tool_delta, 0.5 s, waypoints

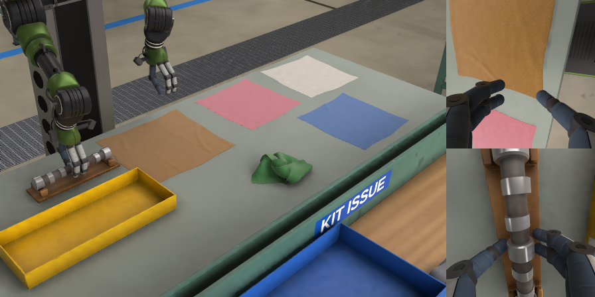R -400 888 1254, 6 100 -6, 68 -9 -72, 33, tips 0 -25 146, 12 25 147, -12 25 147. L -175 820 1612, 25 93 -28, -63 38 68, 44, tips 0 31 146, 12 -30 147, -12 -30 147. Base. Camera 1724, 1 54 84, 100 -2 0

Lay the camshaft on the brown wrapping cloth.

R500500500500500500476t500528488i500477492m500477492 L500500500500500500501t500500500i500500500m500500500 B500500500
